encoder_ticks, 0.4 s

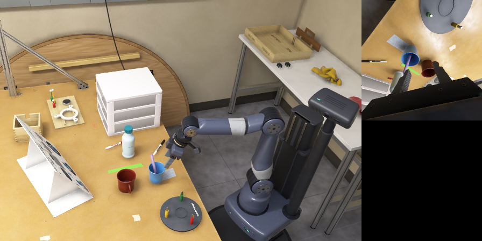R joints 32 11 80 -4 68 8, 437 -253 203, 27 -24 -93, 64 77 -1, 60. Torso joints 274. Base. Camera 1207 665 1407, -52 -58 -63, -79 61 9
2415,2168,2956,2006,2826,2137,60,274,0,0,2048

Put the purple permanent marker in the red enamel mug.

2555,2221,2899,2071,2845,2300,55,274,0,0,2048
